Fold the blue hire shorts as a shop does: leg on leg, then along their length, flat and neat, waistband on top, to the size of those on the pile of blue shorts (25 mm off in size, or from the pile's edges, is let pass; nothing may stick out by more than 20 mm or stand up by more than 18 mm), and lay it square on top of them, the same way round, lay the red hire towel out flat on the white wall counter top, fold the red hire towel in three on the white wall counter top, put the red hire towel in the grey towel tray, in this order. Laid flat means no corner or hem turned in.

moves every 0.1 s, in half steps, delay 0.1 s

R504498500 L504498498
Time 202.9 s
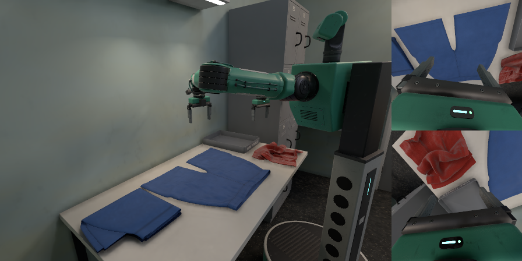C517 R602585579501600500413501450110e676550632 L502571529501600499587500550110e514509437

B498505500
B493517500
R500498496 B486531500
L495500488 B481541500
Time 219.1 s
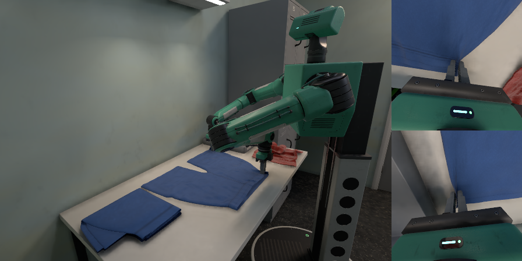C517 R525642594499600500437500422007e603556637 L586643507500600500562500578009e522566443

L497502494500500500495
hold
hold
hold
R500490496 L500494496
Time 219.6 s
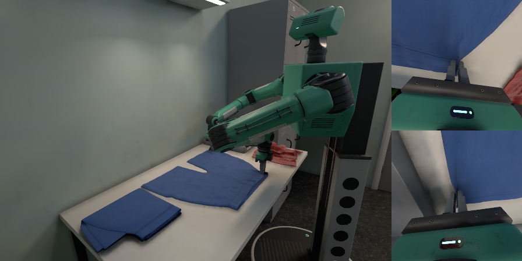C517 R525642594499600500438500422007e602556637 L585643506500600501562500578008e522566442

R497474494 L499484494
R495460492 L497476492e492480501
R495450488500500500495 L497470492
R493442487 L497466490
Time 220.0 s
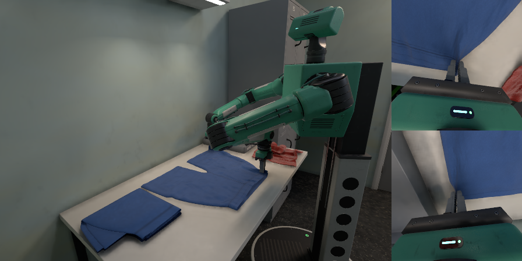C517 R524636592500600500437500422003e602554637 L584639505500600500562500578008e521564441

R490440485 L497464488
R488442483 L495466488
R486444481 L495468488
R484444478 L493468487
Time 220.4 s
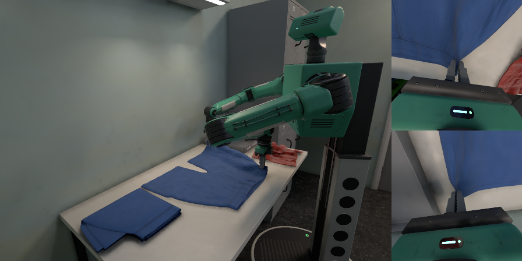C517 R522624590500600500438500422003e600551637 L583632504500600500562500578008e519559440

R481444474 L490466483
R479444468e467482489 L488468479502500500500
R472444463 L486468477504500498500
R469444457 L483468476504500498500
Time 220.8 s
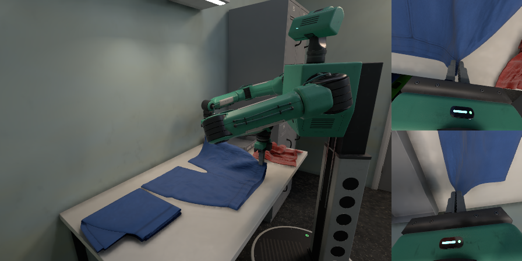C517 R517613584500600500438500422003e595547636 L581625500500600502562499578008e517555435

R467444455 L481468472504500496500
R463446454 L481470470504500496500e490466445
R463452452 L481474470504500498500
R463456452 L481476472504500498500
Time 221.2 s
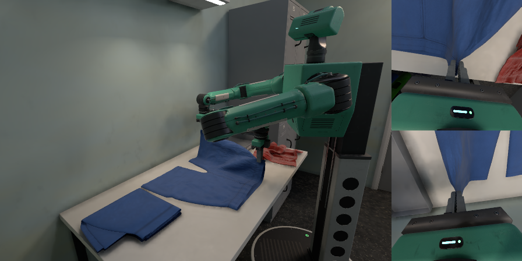C517 R509601574500600500438500422003e586544631 L576619495503600505562495578008e515549425

R465462451 L479480472506500495500
R465466451 L479482470506500495500
R465470451 L479484470506500495500
R463472452 L481486470506500495500
